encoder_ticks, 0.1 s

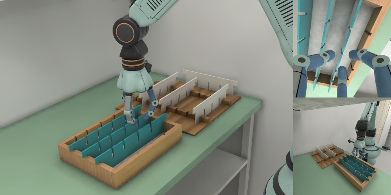R joints -17 15 111 -3 46 -148, 411 132 119, 0 0 -100, -98 21 0, 30, tips 0 -23 146, 20 11 146, -20 11 147. Torso joints 269. Base. Camera -201 767 599, 60 -67 -43, -76 -65 -5
1849,2221,3308,2011,2572,362,30,0,-23,146,20,11,146,-20,11,147,269,0,0,2048

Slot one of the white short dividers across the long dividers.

1882,2223,3302,2016,2580,466,30,0,-23,146,20,11,146,-19,11,146,269,0,0,2048
